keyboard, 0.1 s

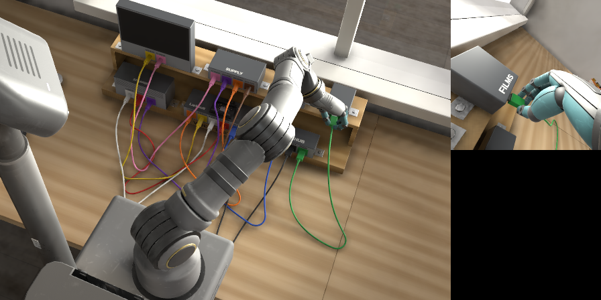R 311 1241 927, 12 99 6, 88 -8 -47, 8, tips 8 32 103, 20 54 105, 5 52 105. Base. Camera 2160, 3 83 56, 100 -4 0

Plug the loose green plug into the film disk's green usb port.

> f1 w2 x8
